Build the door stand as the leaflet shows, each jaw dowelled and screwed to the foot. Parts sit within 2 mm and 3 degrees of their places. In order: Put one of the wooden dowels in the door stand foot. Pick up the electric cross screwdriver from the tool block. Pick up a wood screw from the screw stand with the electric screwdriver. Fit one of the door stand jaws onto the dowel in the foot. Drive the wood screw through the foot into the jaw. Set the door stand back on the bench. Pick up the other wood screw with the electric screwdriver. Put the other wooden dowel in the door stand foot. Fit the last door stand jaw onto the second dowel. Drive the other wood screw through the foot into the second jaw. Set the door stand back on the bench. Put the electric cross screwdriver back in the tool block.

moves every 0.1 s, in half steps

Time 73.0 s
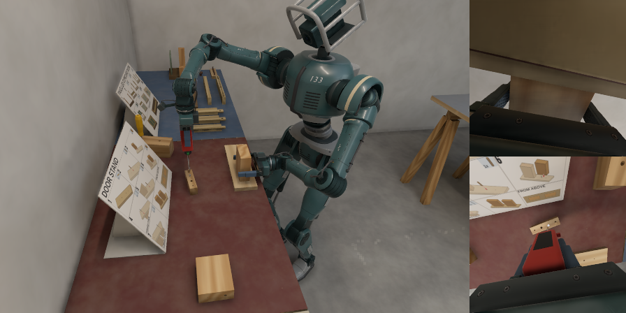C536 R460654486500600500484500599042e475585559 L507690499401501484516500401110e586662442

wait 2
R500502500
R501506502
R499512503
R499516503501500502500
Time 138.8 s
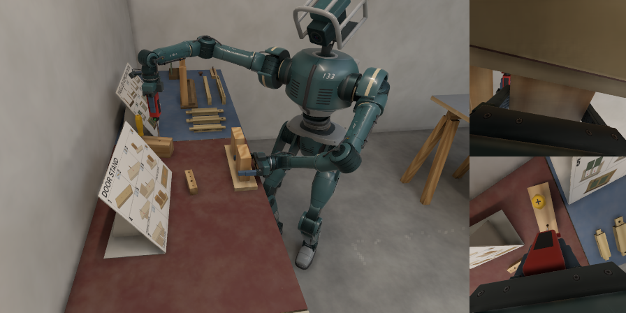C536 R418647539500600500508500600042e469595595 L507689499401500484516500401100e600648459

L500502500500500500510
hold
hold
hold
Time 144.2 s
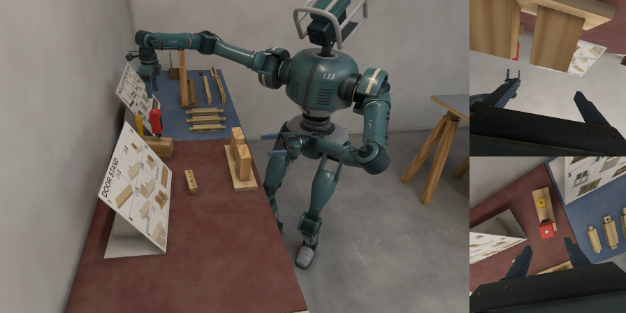C536 R418629539500600500507500600064e469590592 L535665502401500483517501401110e616639447

hold
hold
hold
hold
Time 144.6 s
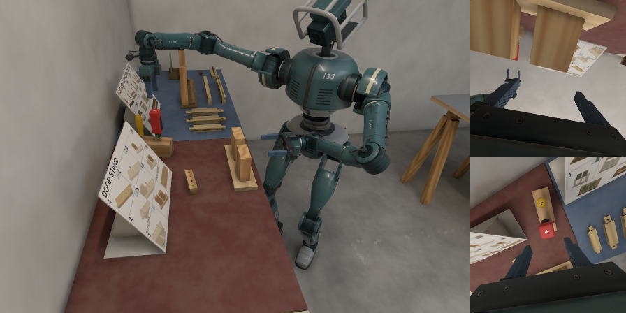C536 R418629539500600500507500600064e469590592 L535665502401500483517501401110e616639447

done
